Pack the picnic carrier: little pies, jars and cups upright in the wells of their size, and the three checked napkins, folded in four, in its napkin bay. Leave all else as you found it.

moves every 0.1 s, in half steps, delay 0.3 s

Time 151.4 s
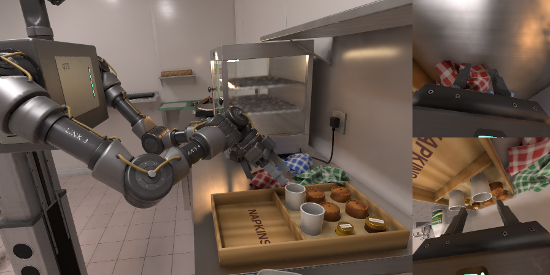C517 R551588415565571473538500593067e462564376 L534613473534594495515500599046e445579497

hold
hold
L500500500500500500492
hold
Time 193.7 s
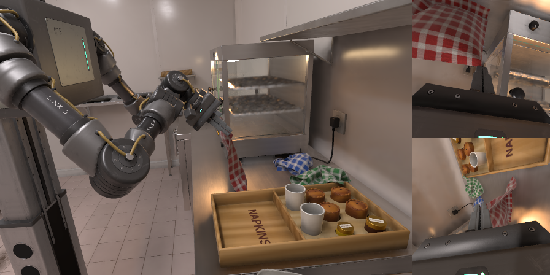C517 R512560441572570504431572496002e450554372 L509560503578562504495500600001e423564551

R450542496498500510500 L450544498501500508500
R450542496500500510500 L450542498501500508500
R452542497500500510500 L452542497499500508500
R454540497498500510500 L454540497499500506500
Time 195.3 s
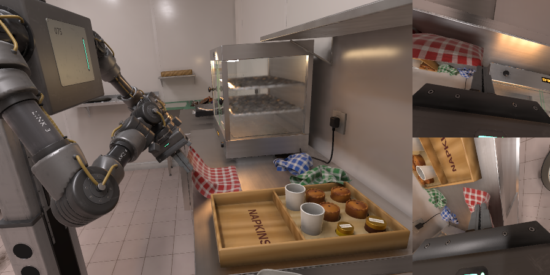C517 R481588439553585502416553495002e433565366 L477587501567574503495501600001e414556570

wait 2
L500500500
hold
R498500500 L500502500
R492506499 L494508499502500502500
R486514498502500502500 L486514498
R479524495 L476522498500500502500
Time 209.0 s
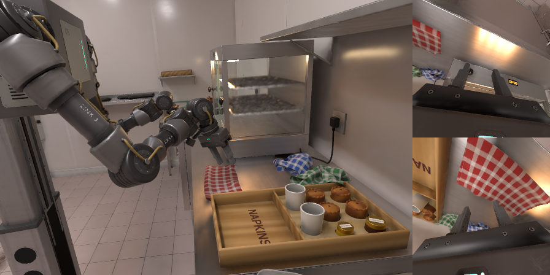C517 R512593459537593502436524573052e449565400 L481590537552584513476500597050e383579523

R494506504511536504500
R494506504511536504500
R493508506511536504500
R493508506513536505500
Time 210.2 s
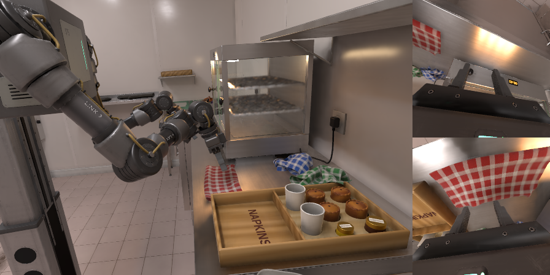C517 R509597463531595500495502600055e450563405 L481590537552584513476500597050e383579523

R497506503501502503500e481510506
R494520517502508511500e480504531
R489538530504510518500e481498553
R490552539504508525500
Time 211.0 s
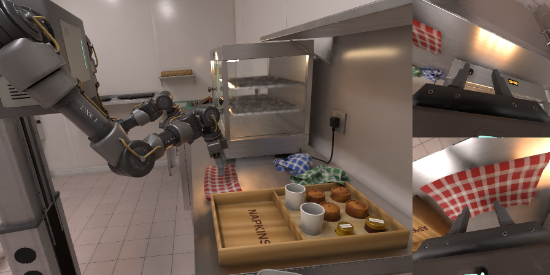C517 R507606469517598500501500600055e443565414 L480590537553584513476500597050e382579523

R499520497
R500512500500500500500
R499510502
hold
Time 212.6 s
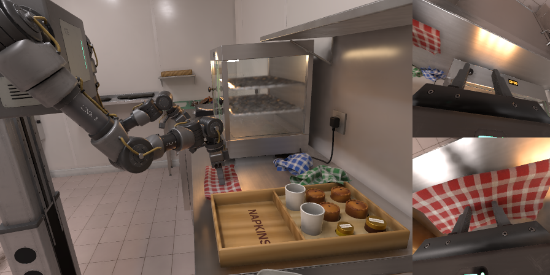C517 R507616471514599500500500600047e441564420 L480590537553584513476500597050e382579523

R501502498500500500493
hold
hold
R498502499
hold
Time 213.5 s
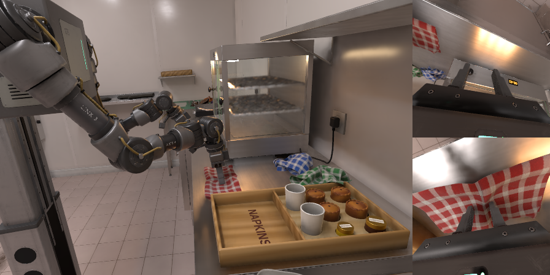C517 R507616471514599500500500600035e441564420 L480590537553584513476500597050e382579523

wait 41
R500502500500500500493
hold
hold
hold
hold
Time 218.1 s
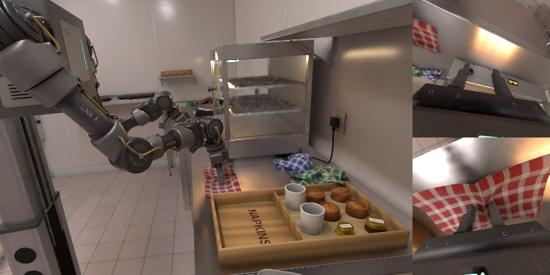C517 R507616471514599500500500600028e441564420 L480590537553584513476500597050e382579523

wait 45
R500502500500500500493
hold
hold
hold
hold
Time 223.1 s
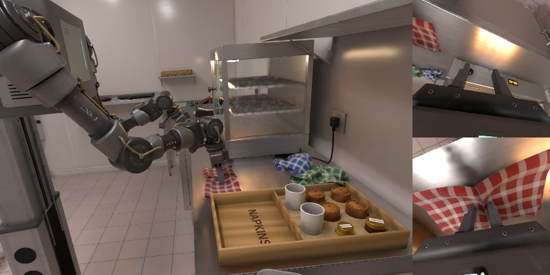C517 R507616471514599500500500600022e441564420 L480590537553584513476500597050e382579523

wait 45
R501502498500500500493
hold
hold
hold
R498502499500500500497
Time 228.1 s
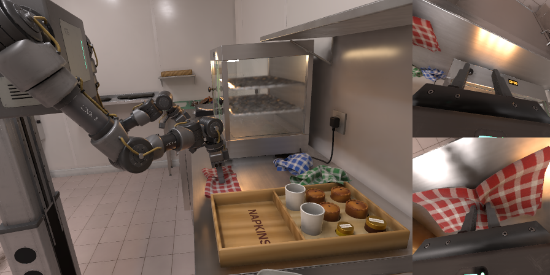C517 R507616471514599500500500600022e441564420 L480590537553584513476500597050e382579523

hold
R500502500500500500496
hold
R500504500500500500495
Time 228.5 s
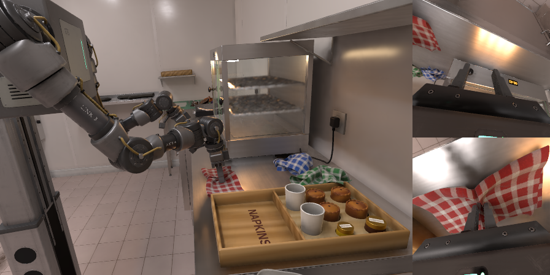C517 R507616471514599500500500600013e441564420 L480590537553584513476500597050e382579523

R501504498500500500495
hold
hold
hold
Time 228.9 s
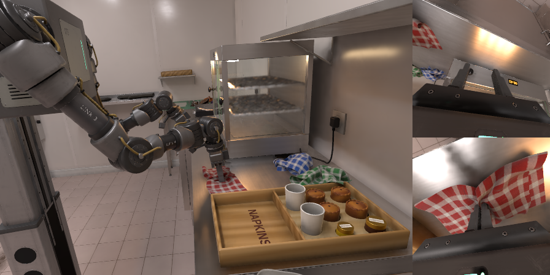C517 R507616471514599500500500600004e441564420 L480590537553584513476500597050e382579523

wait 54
R500504500499500502518
hold
R500502500
hold
hold
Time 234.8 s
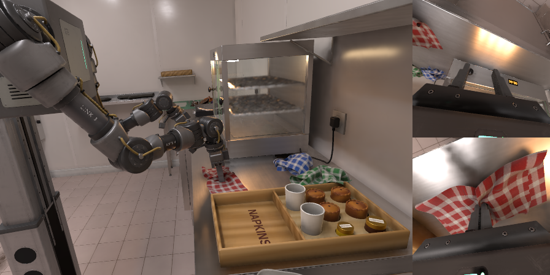C517 R507616471514599500500500600006e441564420 L480590537553584513476500597050e382579523

hold
R501502498500500500522
hold
hold
hold
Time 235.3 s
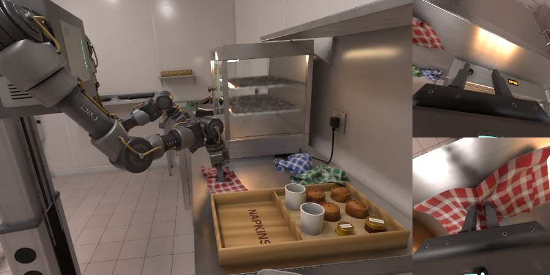C517 R507616471514599500500500600020e441564420 L480590537553584513476500597050e382579523

R498502499500500500522
hold
hold
hold
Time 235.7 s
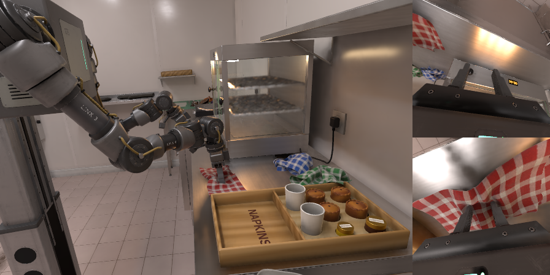C517 R507616471513599500500500600042e441564420 L480590537553584513476500597050e382579523

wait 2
R501492498
R501482498
R501468498
R502460490501500498497
R507458464500500494500
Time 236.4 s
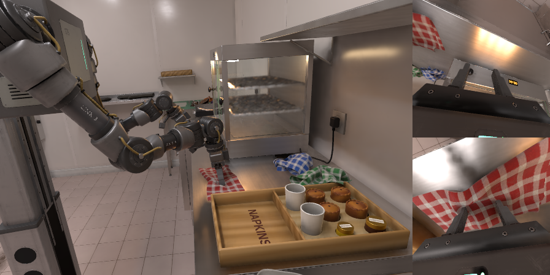C517 R507616471513599500500500600064e441564420 L480590537553584513476500597050e382579523

R512458438501498492494
R516460423499496491500
R518462417500496489497
R515464418500496489500
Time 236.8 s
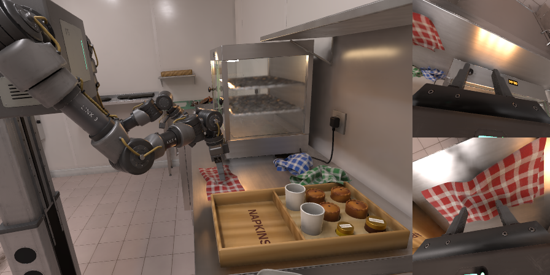C517 R507609469515599500500500600064e442564416 L480590537552584513476500597050e382579523

R515464420500496489497
R516464423500496489500
R516466423499498491500e486512458
R513470435501498492500e488508470
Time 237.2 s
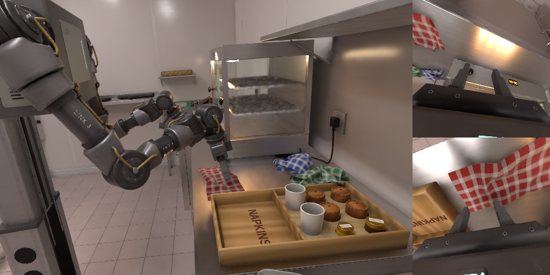C517 R511600451523597501497500600055e442568403 L481590537552584513476500597050e383579523

R509478452500498494500
R505488474
R501498492498500499497
R500500500500500500497
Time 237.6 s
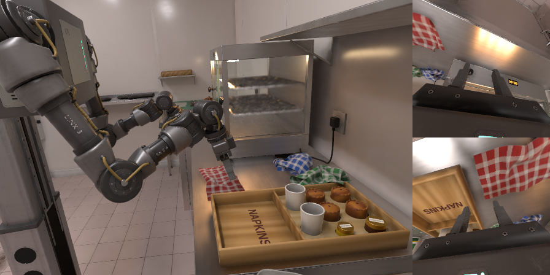C517 R513594437529596502495500600052e439571394 L480590537552584513476500597050e383579523

R501500503500500500500
hold
R500500500
hold
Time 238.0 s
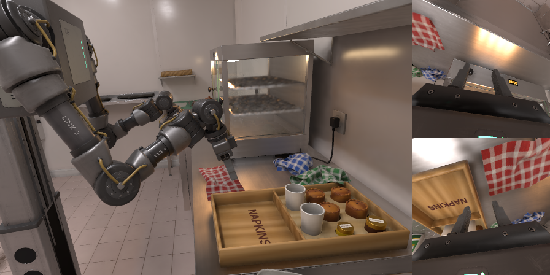C517 R514592433531595502494500600049e439571392 L480590537553584513476500597050e382579523

hold
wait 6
R497514509499500508500
R494530521500500517503
R491548535501500526500
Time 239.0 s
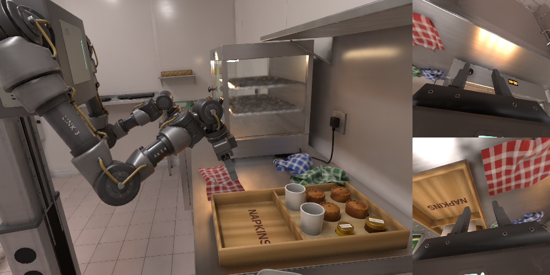C517 R514592433531595502494500600049e439571392 L480590537552584513476500597050e382579523

R490562543503500533500
R488564545502498535500
R489560536502498530500
R494554523500500517500
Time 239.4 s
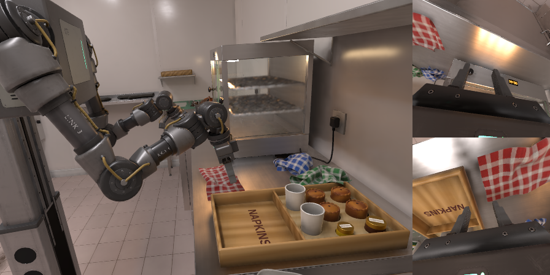C517 R513597436521598502494499600052e439570398 L480590537553584513476500597050e382579523

R497550509
R499538502
R498524499
R500516500
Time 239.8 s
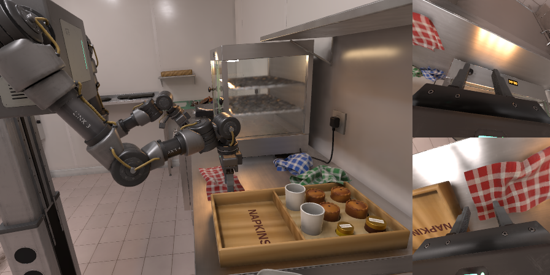C517 R511610444500600503494497600052e442567410 L481590537552584513476500597050e382579523

R500510500
hold
hold
hold
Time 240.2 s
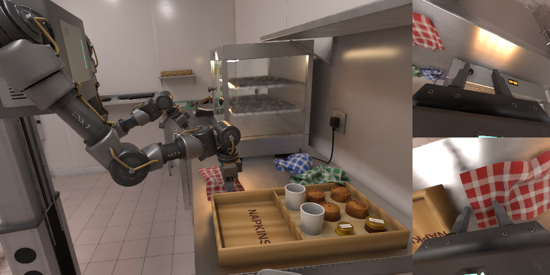C517 R511616444500600503494497600052e441567410 L480590537553584513476500597050e382579523

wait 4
R499502502502500501494
R500502506502500501488
R499504508
R500504511500500500488
R500502511
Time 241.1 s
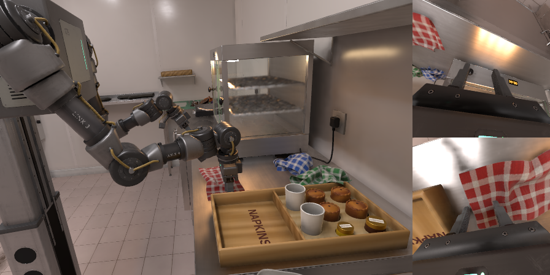C517 R511616444500600504494496600052e441567410 L480590537553584513476500597050e382579523

R500502511502500501495
R498502510
R499504508500500500493
R499504508
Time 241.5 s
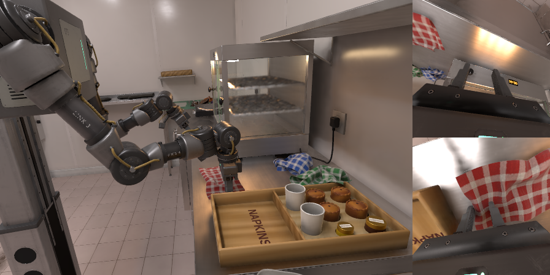C517 R511617446500600503494497600034e441566411 L480590537553584513476500597050e382579523

R500504506
R500504506
hold
hold
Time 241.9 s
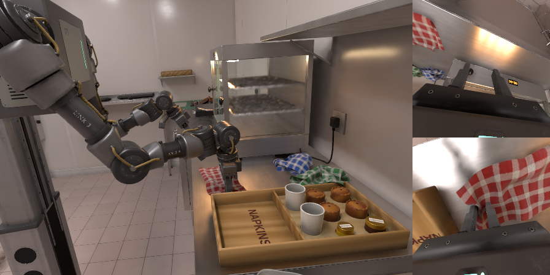C517 R511617448500600504494496600022e441566412 L480590537553584513476500597050e382579523

hold
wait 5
R499502504500500500493
R499502508500500500490
R499502508500500500493
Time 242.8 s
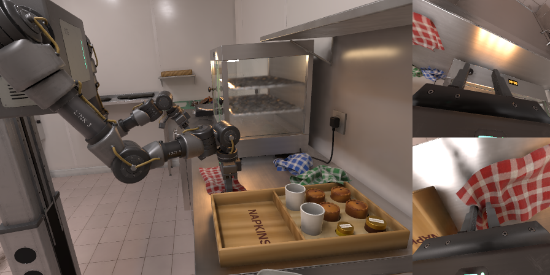C517 R511617448500600504494496600022e442566412 L480590537553584513476500597050e382579523

R499504508500500500494
R498504510500500500495
R498504510
hold
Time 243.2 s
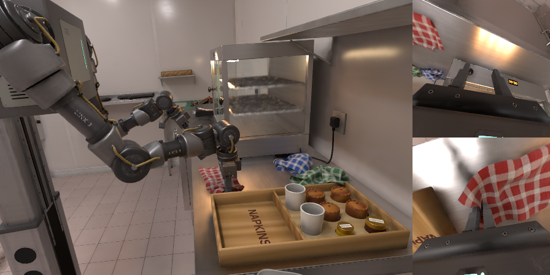C517 R511616449500600504494496600004e442566413 L480590537553584513476500597050e382579523

hold
hold
hold
hold
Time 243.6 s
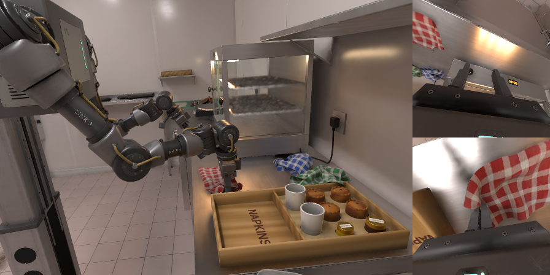C517 R511616451500600504494496600003e442565414 L480590537553584513476500597050e382579523

R501496498
R501488496499500497500
R504474495498500493500
R505466491496500492500
R506462489497500490500
R507460488497500490500
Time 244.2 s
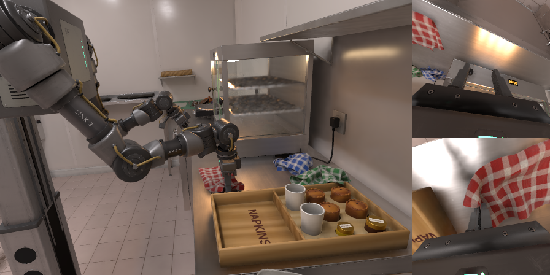C517 R511615450501600503494497600003e442566413 L481590537552584513476500597050e382579523

R509460482499500491500
R513456475500500489500
R516456469500500487500
R515454465500500487500
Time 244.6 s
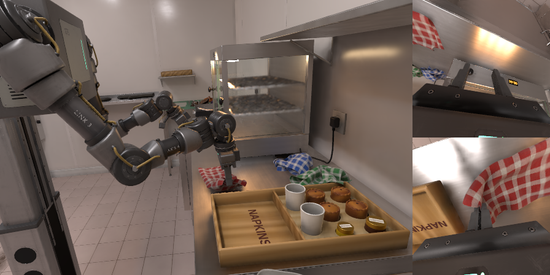C517 R512608448507600501494499600003e442567409 L480590537553584513476500597050e383579523

R516454461500500487500
R518456462500500487500
R516464468500500489500
R512474479499500491500
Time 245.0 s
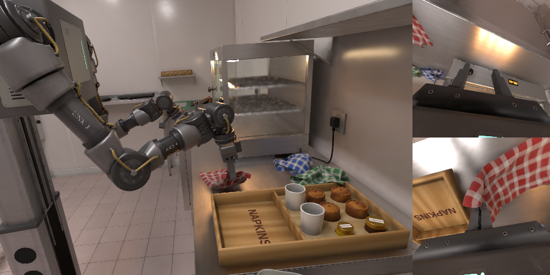C517 R515598441517599502494499600003e443567403 L481590537553584513476500597050e383579523

R506486489
R501494496
hold
hold
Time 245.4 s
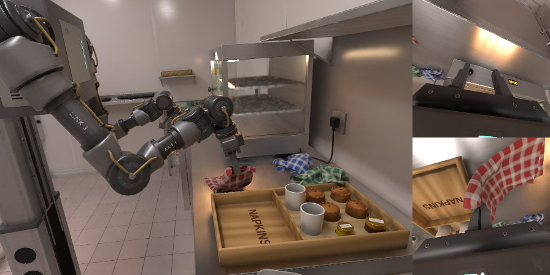C517 R518591436524597501494500600003e444568398 L481590537552584513476500597050e382579523

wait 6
Re493504508
Re487506519
Re485504524
R500500500e487502525
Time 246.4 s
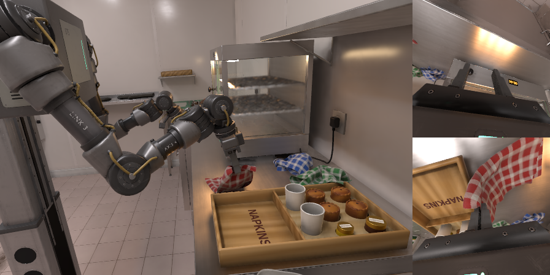C517 R518591435524597501494500600003e444568398 L480590537552584513476500597050e382579523

Re488502527
Re491500529
Re493498530
Re495496530
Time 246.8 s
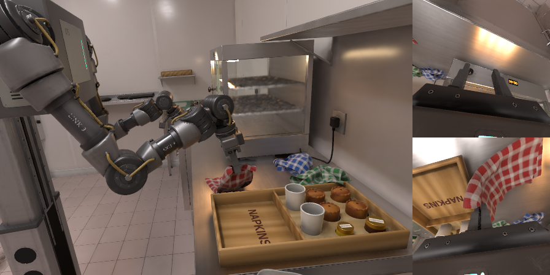C517 R518590436524597501494500600003e442568402 L481590537553584513476500597050e382579523

Re497494531
R505498493
R509496480501500498500
R518492462
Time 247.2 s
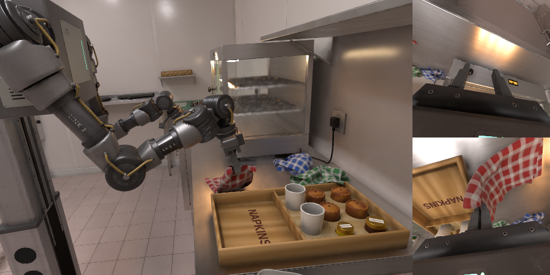C517 R518591435524597501494500600003e440568408 L480590537552584513476500597050e383579523

R528490448500500496500
R533488440500502494500
R532488437500500494500e516494487
R526488435500500496500
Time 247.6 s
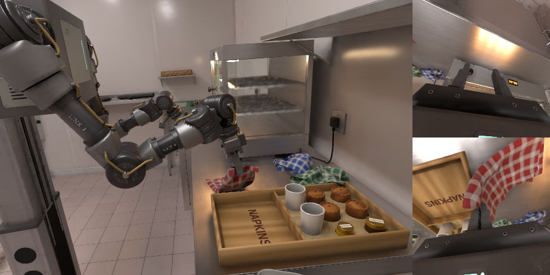C517 R520590432525597502494500600003e441567410 L480590537553584513476500597050e383579523

R519492437499500497500
R512498434496500499500
R505500434496500499500
R502500432496500499500
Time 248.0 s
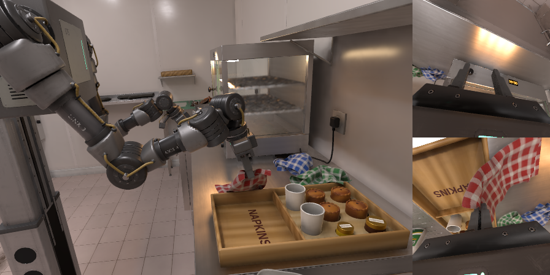C517 R526588420528596502494500600003e444566407 L481590537553584513476500597050e382579523

R499502434496500499500
R499502434496502500500
R499502434496502500500
R501500441496500500500
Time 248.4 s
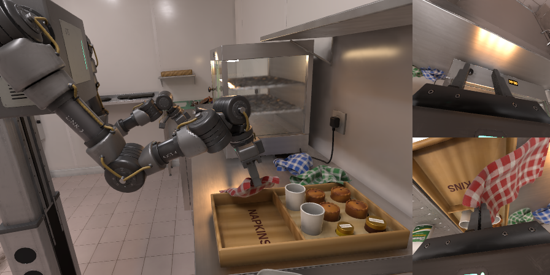C517 R528587407529596500494501600003e444567403 L481590537552584513476500597050e382579523

R500500455
R499500474498500499500
R500500489
hold
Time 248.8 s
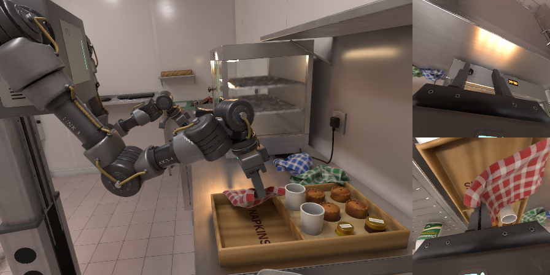C517 R528588393529596498495504600003e444567399 L480590537552584513476500597050e382579523

hold
hold
hold
hold
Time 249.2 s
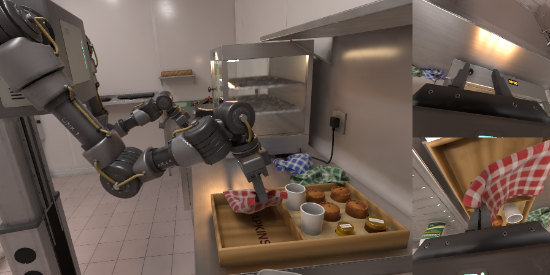C517 R528588388529596497494505600003e444567398 L480590537553584513476500597050e382579523

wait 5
R500500489498500499500
R500500477498502499500
R499500461496502499500
R500500453494504498500
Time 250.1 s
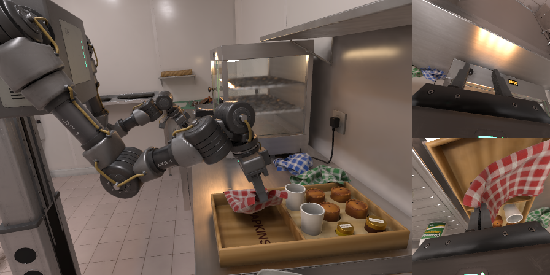C517 R528588388529596497494505600003e444567398 L481590537552584513476500597050e382579523

R500500447494504500500
R500500449494504500500
R500498449494504498500
R501500451494504498500
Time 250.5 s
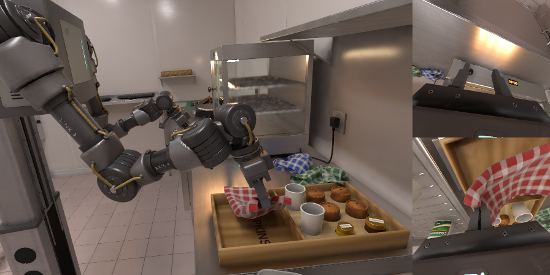C517 R528588380530595493496508600003e444568394 L480590537553584513476500597050e382579523

R501500458494502498500
R500500470
R500498483498502499500
hold
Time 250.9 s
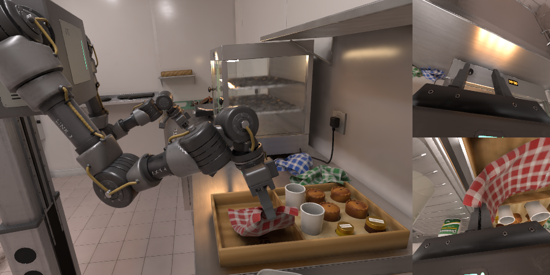C517 R528588370531594489499512599003e444568388 L480590537553584513476500597050e382579523

hold
R499500502
hold
hold
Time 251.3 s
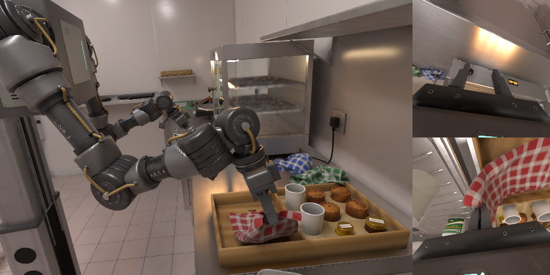C517 R528588367531594487500513599003e444568386 L481590537552584513476500597050e382579523

hold
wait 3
R498506510499498504500
R499512521496498505500
R498518533495500507500
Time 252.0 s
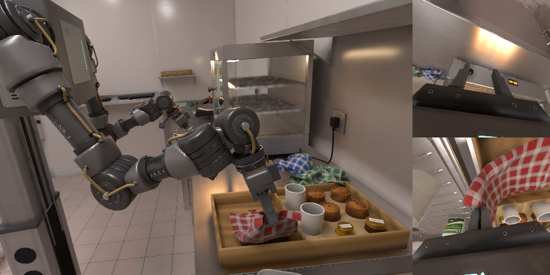C517 R528588367531594487500513599003e444568386 L481590537552584513476500597050e382579523

R499522542495500509500
R500522547495498509500
R500520547493498508500
R498518546491496507500
